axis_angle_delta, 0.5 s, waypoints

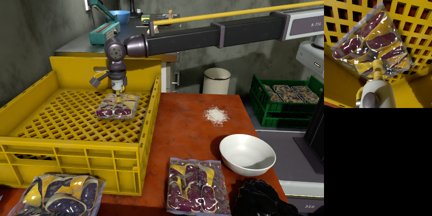R 958 356 56, 4 1 -100, 93 -38 3, 0. Camera 734 1070 462, 7 -86 -51, -100 -8 -1

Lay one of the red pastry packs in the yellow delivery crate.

position: 0.0 0.0 -0.3; rotation: -0.29 0.91 -0.30 0.1; gripper: 4.0
